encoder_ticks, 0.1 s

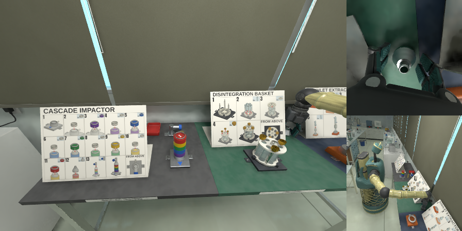R joints 124 60 50 77 -72 -84 27, 801 -603 20, 0 0 -100, -29 -96 0, 74. Torso joints 398. Base. Camera 140 11 471, 85 12 -51, 14 -99 0
3457,2725,2618,2921,1232,1089,2359,74,398,0,0,2048

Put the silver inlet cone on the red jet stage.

3457,2726,2618,2921,1232,1089,2357,48,398,0,0,2048
